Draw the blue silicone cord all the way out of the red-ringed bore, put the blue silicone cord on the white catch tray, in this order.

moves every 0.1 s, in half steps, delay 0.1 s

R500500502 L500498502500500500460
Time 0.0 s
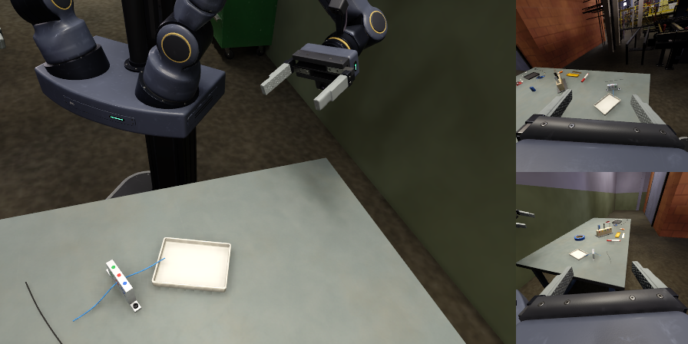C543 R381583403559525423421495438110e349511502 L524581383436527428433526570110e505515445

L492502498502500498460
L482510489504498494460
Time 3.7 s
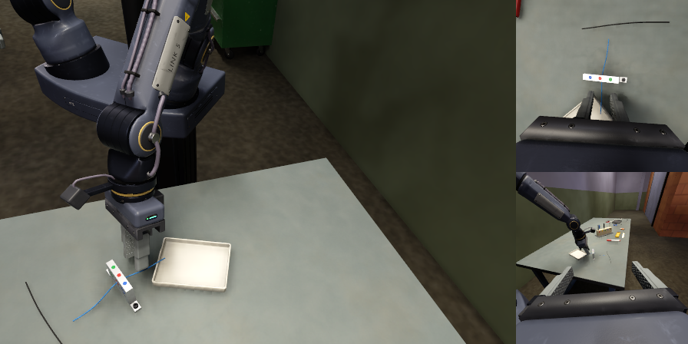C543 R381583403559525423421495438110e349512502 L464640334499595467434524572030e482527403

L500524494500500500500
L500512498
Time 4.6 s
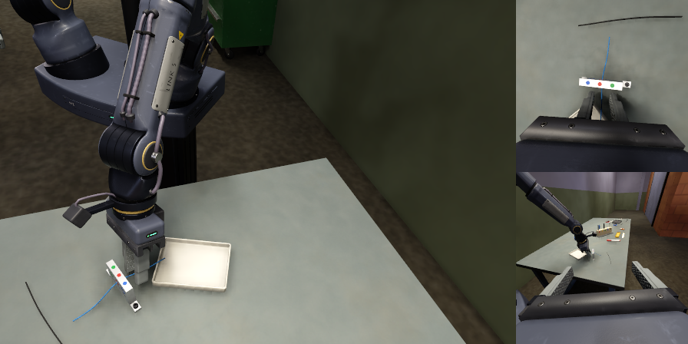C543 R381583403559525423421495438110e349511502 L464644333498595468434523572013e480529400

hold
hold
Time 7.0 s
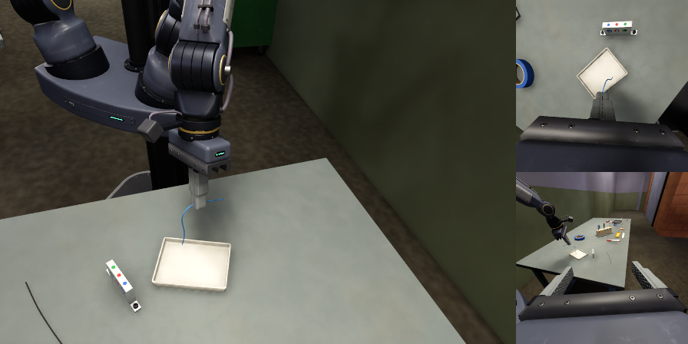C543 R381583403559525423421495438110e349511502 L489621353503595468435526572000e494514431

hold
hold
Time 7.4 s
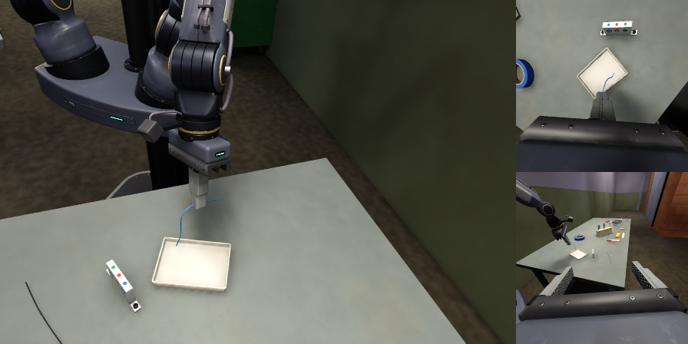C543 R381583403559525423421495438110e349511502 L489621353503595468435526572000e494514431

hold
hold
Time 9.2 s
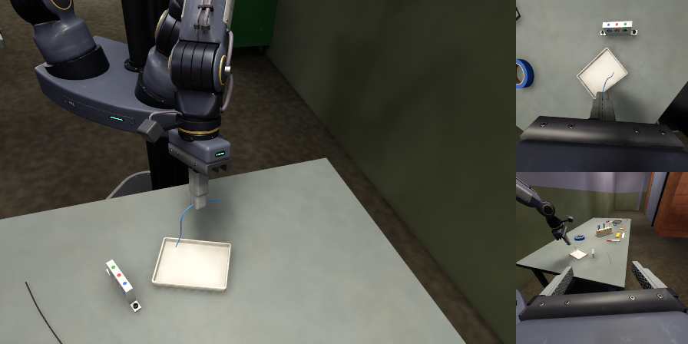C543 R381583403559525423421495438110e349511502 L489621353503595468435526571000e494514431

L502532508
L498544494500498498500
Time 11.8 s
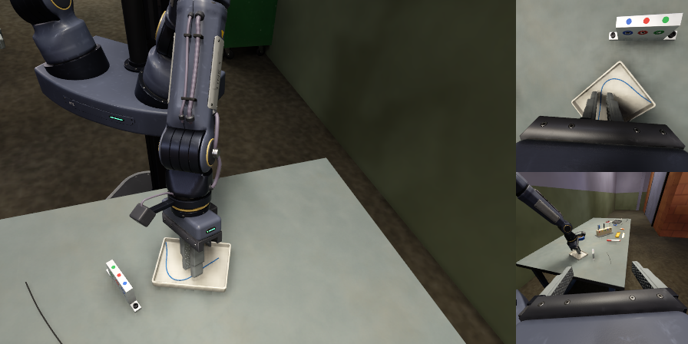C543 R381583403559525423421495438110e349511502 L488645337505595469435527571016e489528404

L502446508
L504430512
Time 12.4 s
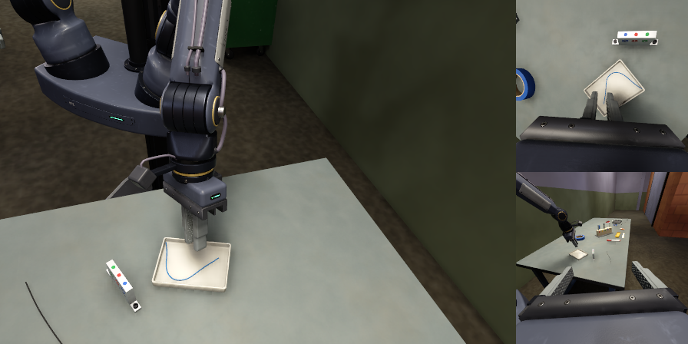C543 R381583403559525423421495438110e349511502 L490625341505595468435527571016e492518420

L507462516
L506474510
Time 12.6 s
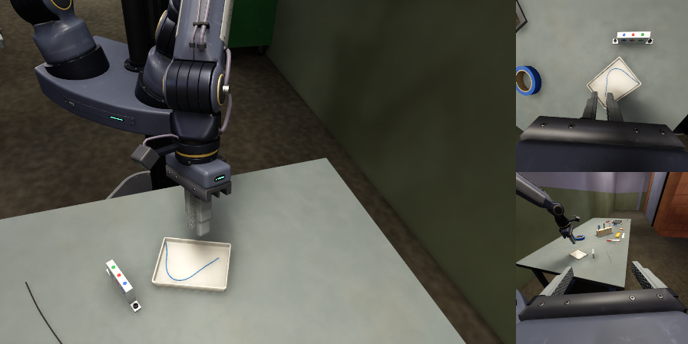C543 R381583403559525423421495438110e349511502 L491619343505595469435527571016e493516424

L502486506
L500494504
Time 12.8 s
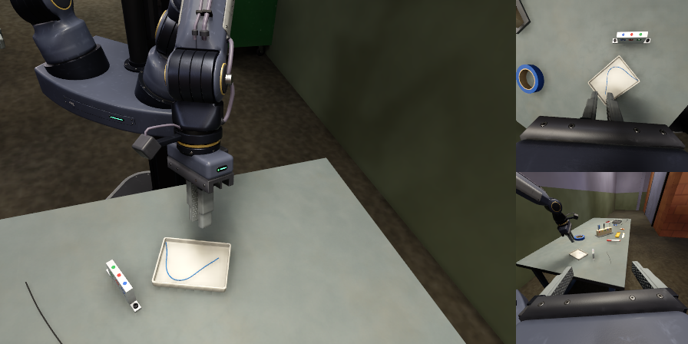C543 R381583403559525423421495438110e349511502 L491618344505595469435527571016e493516425

hold
hold
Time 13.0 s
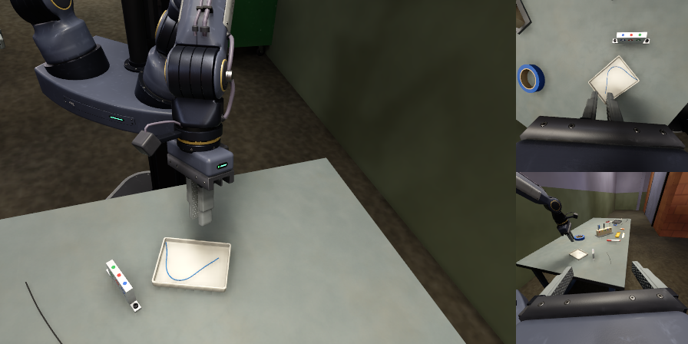C543 R381583403559525423421495438110e349511502 L491618344505595469435527571016e493516425

hold
hold
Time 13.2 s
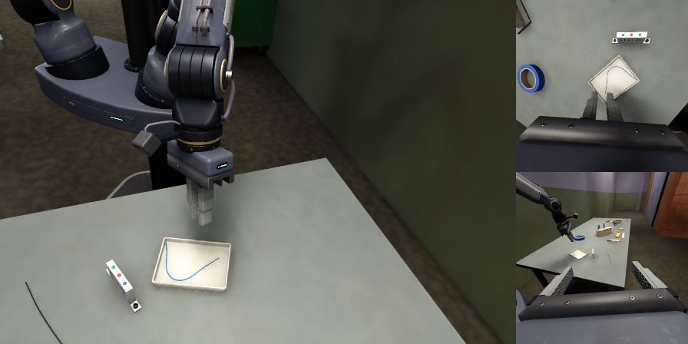C543 R381583402559525423421495438110e349511502 L491618344505595469435527571016e493516425

hold
hold
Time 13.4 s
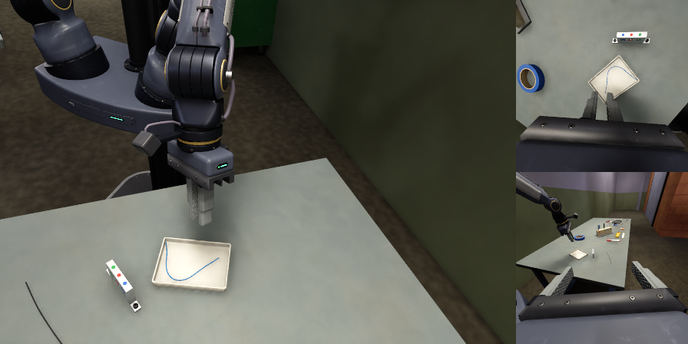C543 R381583403559525423421495438110e349511502 L491618344505595469435527571016e493516425

hold
hold
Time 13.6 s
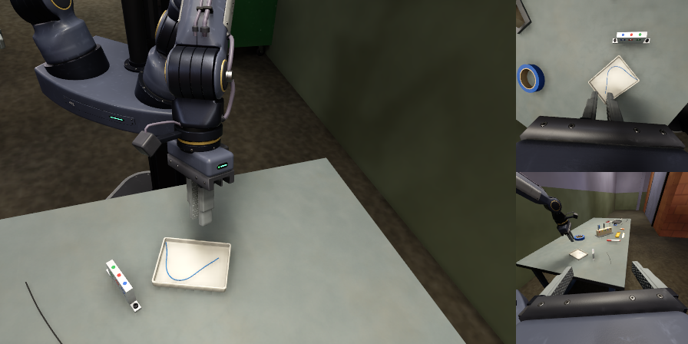C543 R381583403559525423421495438110e349511502 L491618344505595469435527571016e493516425

done
